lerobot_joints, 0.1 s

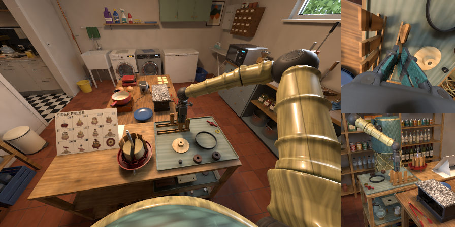R joints 117 34 44 101 -71 -58 -38, 762 -185 136, 1 0 -100, -100 0 -1, 8. Torso joints 664. Base. Head -8 40. Camera 135 -12 743, 76 -11 -64, -14 -99 0
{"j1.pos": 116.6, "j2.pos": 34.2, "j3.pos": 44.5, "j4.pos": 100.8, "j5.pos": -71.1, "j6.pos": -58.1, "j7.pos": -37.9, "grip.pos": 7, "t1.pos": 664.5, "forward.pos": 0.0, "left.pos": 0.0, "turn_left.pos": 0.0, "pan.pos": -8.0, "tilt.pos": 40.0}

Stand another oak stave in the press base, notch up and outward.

{"j1.pos": 117.2, "j2.pos": 34.3, "j3.pos": 44.5, "j4.pos": 100.9, "j5.pos": -70.7, "j6.pos": -58.5, "j7.pos": -38.0, "grip.pos": 0, "t1.pos": 664.6, "forward.pos": 0.0, "left.pos": 0.0, "turn_left.pos": 0.0, "pan.pos": -7.8, "tilt.pos": 40.0}
